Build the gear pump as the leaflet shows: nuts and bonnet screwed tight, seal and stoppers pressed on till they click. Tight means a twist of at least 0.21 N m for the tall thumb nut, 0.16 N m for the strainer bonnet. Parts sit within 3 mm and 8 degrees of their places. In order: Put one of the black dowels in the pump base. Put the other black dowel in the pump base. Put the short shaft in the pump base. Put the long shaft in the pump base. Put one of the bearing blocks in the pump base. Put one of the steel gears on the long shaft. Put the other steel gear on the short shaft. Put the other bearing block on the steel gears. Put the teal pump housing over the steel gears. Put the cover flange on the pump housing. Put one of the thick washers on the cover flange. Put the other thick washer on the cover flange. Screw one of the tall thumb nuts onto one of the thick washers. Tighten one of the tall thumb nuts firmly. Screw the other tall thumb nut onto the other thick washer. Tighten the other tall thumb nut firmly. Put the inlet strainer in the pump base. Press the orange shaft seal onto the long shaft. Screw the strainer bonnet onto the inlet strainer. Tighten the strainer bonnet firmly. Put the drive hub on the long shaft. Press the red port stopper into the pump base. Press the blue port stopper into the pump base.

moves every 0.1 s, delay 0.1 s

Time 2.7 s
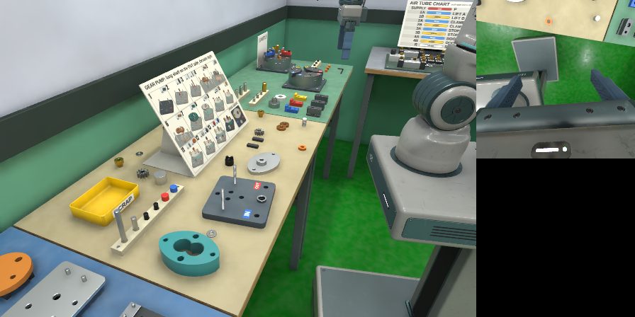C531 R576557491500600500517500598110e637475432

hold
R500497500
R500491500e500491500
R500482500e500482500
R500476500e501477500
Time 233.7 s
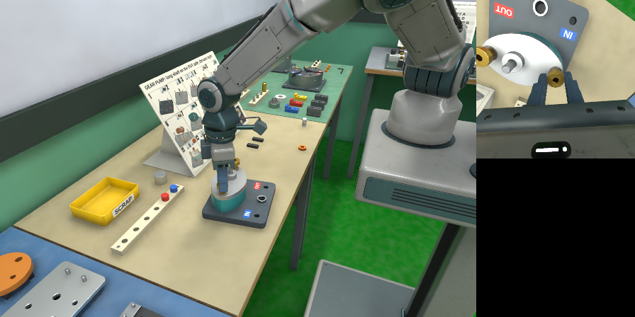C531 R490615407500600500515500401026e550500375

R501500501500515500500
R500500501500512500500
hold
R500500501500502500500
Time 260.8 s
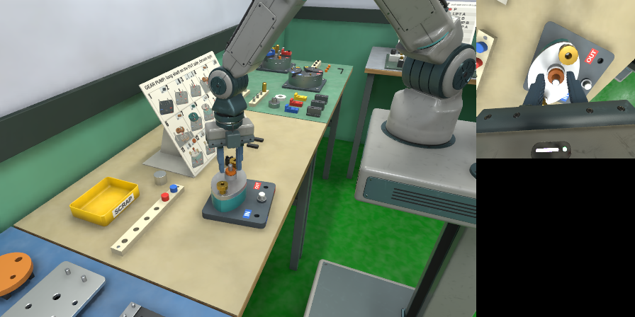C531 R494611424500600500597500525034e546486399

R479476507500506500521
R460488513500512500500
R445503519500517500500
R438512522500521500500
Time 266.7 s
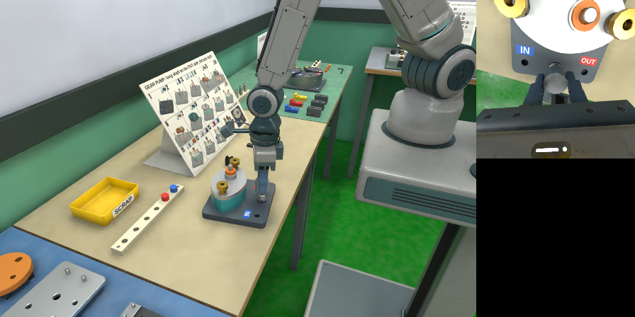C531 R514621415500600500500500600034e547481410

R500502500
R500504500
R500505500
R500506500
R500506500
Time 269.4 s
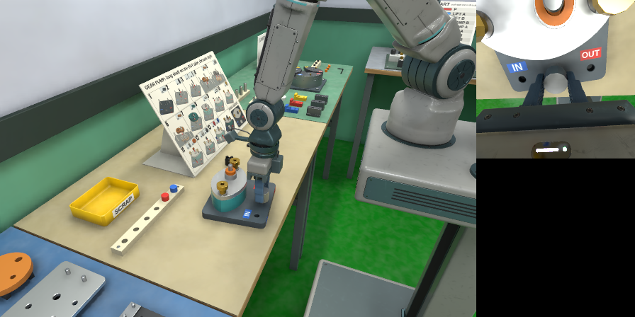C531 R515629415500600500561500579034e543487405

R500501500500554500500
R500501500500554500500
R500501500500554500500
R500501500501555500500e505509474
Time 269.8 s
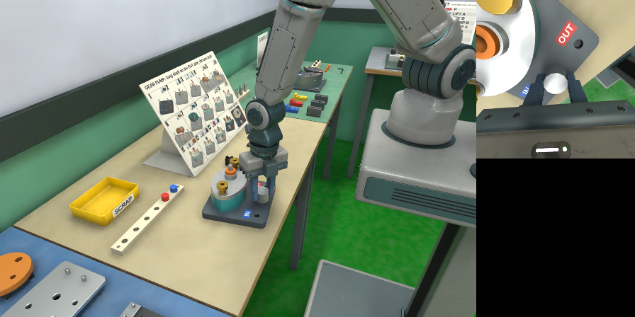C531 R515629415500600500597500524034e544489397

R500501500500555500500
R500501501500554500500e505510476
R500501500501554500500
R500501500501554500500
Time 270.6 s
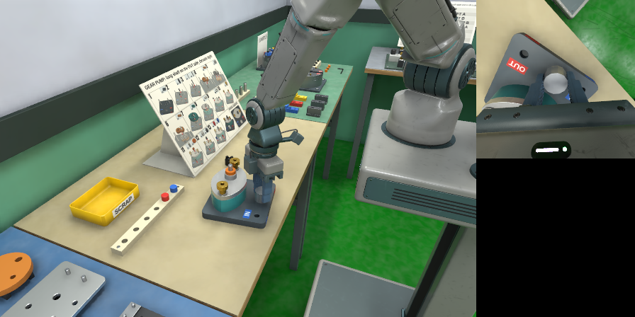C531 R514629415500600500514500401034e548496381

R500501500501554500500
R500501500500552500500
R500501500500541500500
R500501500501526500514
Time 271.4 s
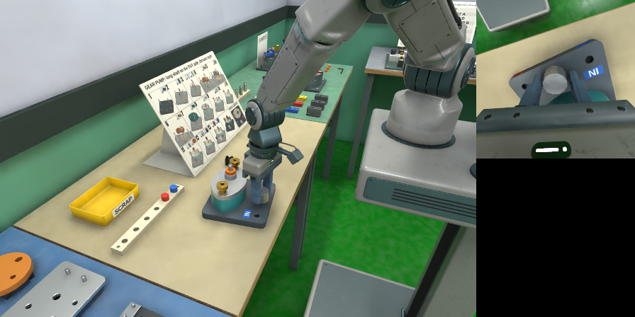C531 R515629415500600500459500409042e549500376

R500499500500444500500e497490513
R500500501500443500500
R500500500500442500500
R500500501500442500500e496491516
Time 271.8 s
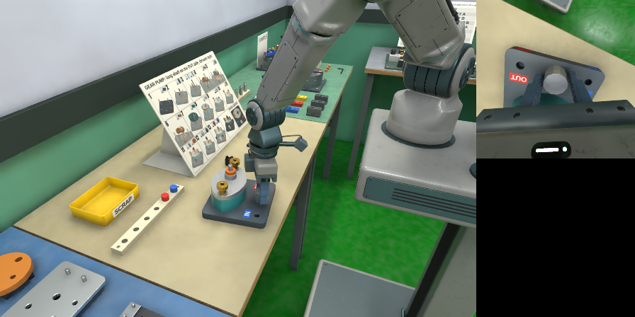C531 R515629415500600500529500404042e547495382

R500499500500442500500
R500500500500442500500
R500500500500443500500
R500500501500443499500
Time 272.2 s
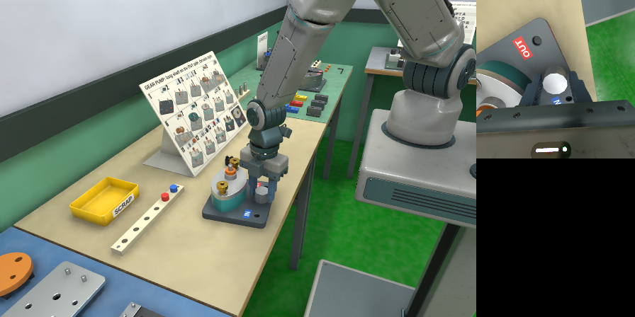C531 R514629415499600500595501468042e546492391

R500500500500442499500
R500500500500442500500
R500500500500443500500
R500499500500443500500
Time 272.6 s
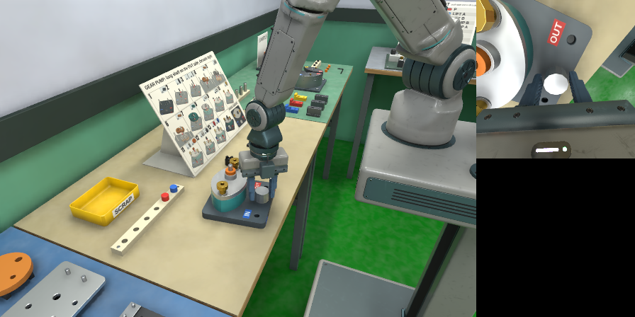C531 R514629415500600500592500540042e543488401

R500499500500443500500
R500500500500443500500
R500500500500443500500
R500500500500443500500
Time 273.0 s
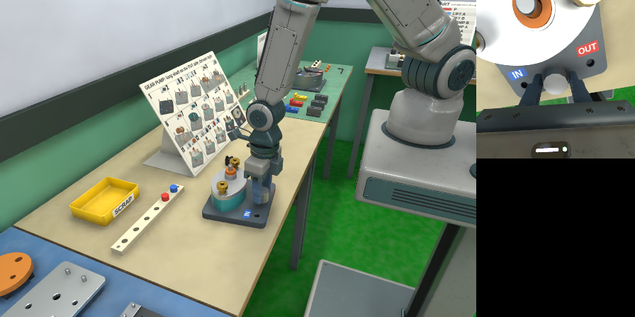C531 R514629415499600500532500595042e542487409

R500500500500443499500
R500500500500443499500e498499510
R500500500500443500500
R501500500500443500500
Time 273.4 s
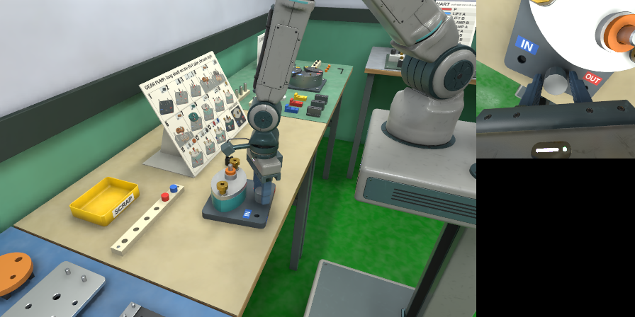C531 R514629414500600500442500582042e541486415

R501500500500443500500
R500500500500443500500
R500500500500443500500
R500500500500445500500
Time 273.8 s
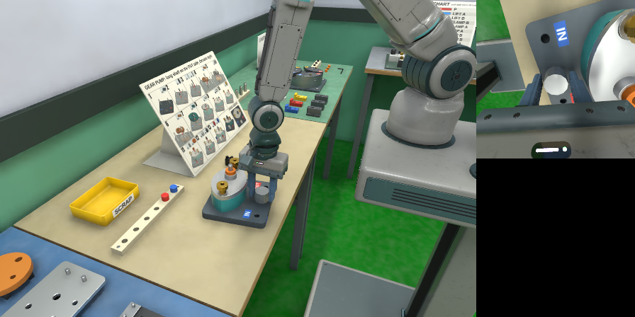C531 R514629414500600500402500522042e540486421

R500500500500457500500
R500500500500472500500
R500500500500486500500
hold
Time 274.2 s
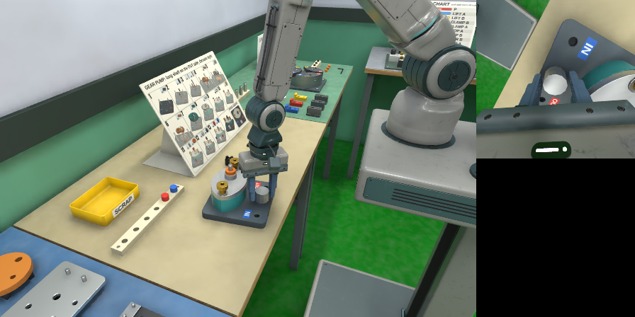C531 R514629415500600500406500467042e539487424

hold
R500500500500510500483
R500500500500521500500
R499500500500536501500
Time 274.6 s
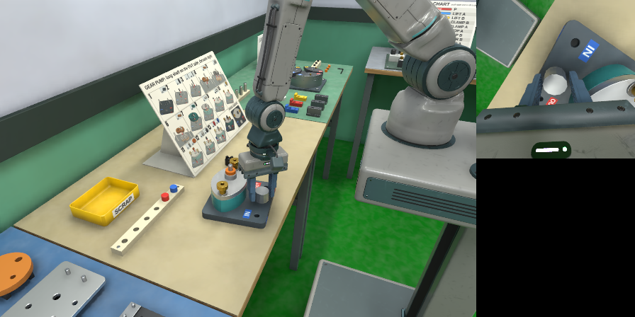C531 R515629415500600500402500479034e539487424

R500500500500550501500
R500500500500557500500
R500500500500558500500
R500500500500558500500
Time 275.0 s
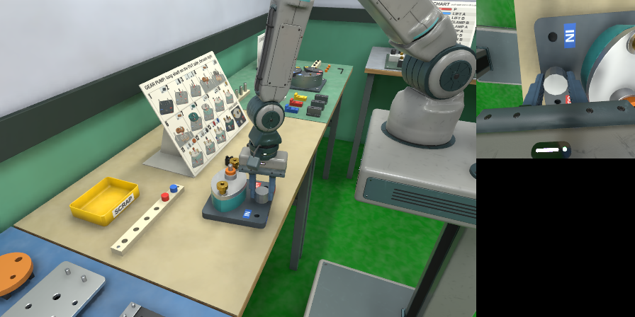C531 R514629415500600500415500553034e540486418

R500500500500558500500
R500500500500558500500
R500500500500558500500e503501480
R500500500500558500500
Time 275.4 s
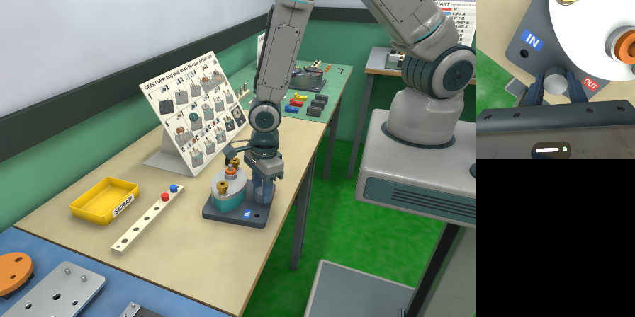C531 R514629415500600500474500597034e541487412

R500500500500558500500
R500500500500558500500
R500500500500558500500
R500500500500558500500
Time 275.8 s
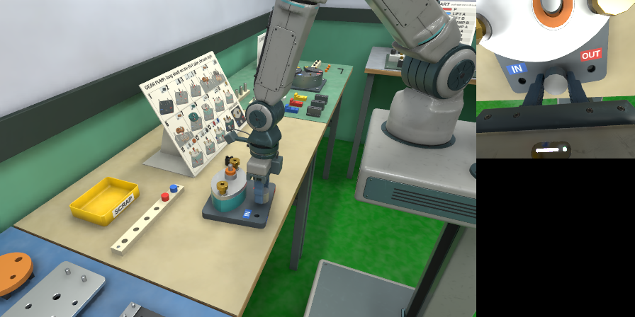C531 R514630415500600500555500583034e542488404

R500500500500558500500
R500500500500558500500
R500500500500558500500
R500500500500558500500
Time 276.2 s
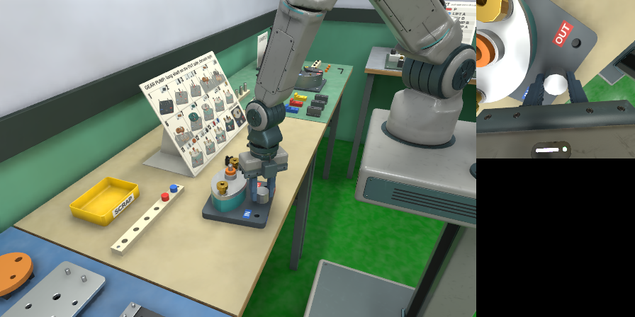C531 R515630415500600500600500503034e544490395

R500500499500558500500
R500500499500558500500e507511474
R500500500500559500500
R500500500500559500500
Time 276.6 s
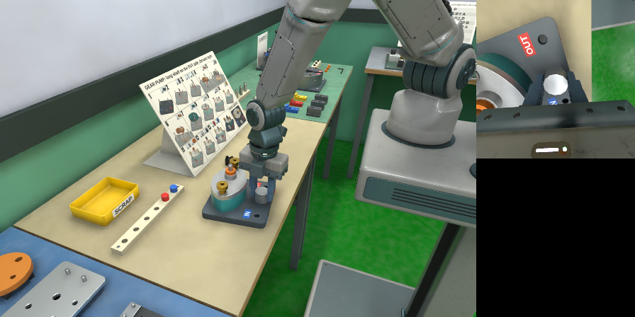C531 R515630415500600500576500435034e547495385

R499500500500558500500
R499500500500558500500
R499500500500556500500e505510483
R499500500500544500500
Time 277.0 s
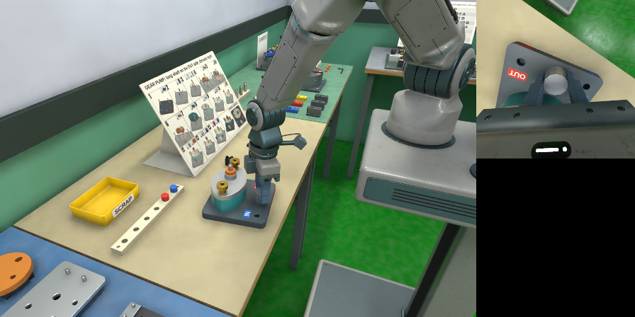C531 R515630415500600500501500400034e549499378

R499500500500527500514
R499500500500505500508
R499500500500486500500
R501500501500465500500
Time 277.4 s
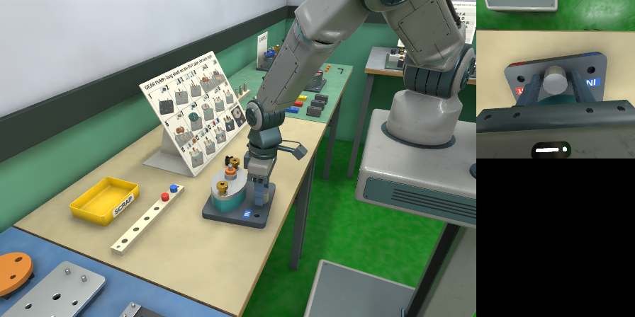C531 R514630415500600500478500402042e549499377

R501500501500450500500e497492511
R501500501500443500500
R500500500500443500500
R500499500500443500500
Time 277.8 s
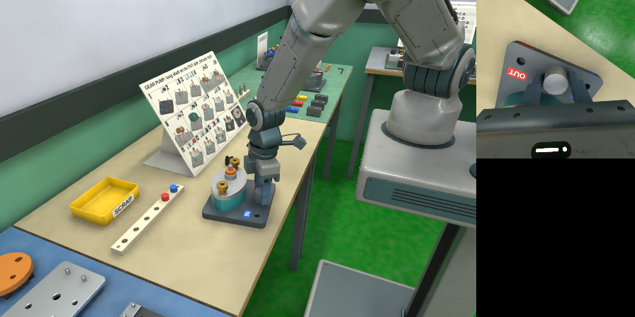C531 R515630415500600500543500410042e547496383

R500499500500442500500e496491516
R500500500500442500500
R500500500500442500500
R500500501500443500500
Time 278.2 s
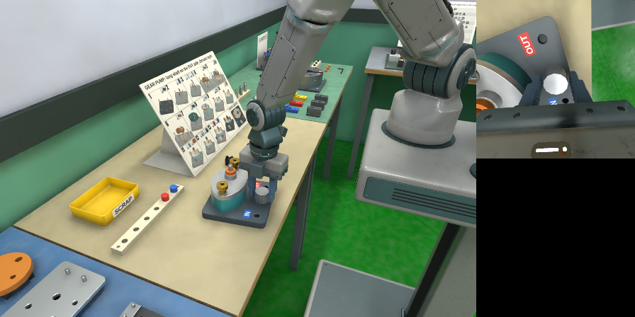C531 R514630415499600500598501482042e545492391

R501500501500443499500
R500500500500442499500
R500500499500442500500
R500499500500443500500
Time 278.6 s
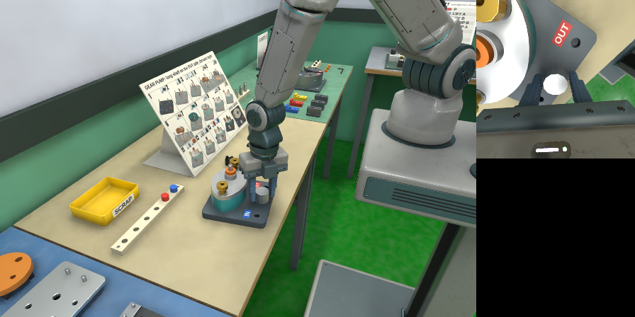C531 R514630415500600500585500552042e543489401

R500499500500443500500
R500500500500443500500
R500500500500443500500
R500500500500443500500
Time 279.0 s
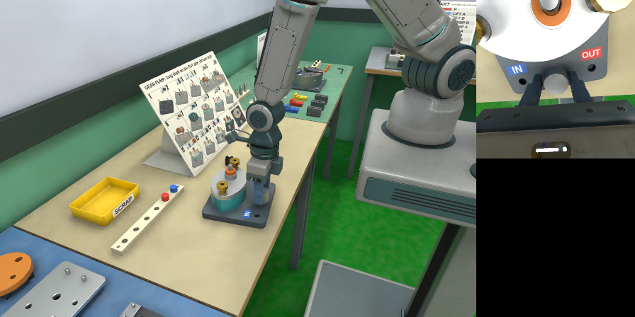C531 R514630415499600500518500598042e541487410

R500500500500443500500
R500500500500443500500
R500500500500443500500
R501500500501443500500
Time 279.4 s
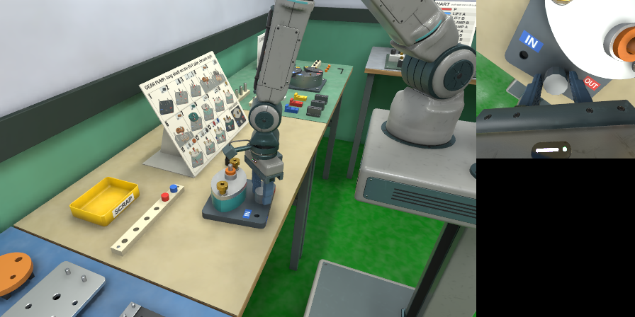C531 R514630415499600499439500579042e540486417

R500500500501443500500e499500508
R500500500500443500500
R500500500500443499500
R501500500500443500500
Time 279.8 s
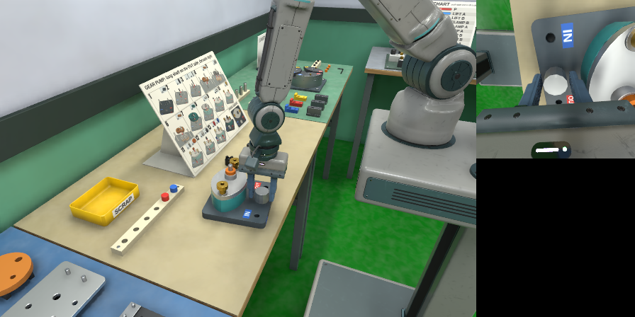C531 R514630415500600500400500498042e540487422

R500500500500445500500
R500500500500457500500
R500500500500472500500
R500500500500487500500
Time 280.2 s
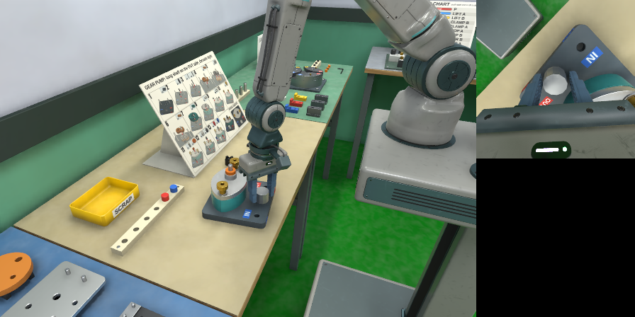C531 R514630415500600500419500442042e539487426

R500499500500496500500
hold
hold
hold
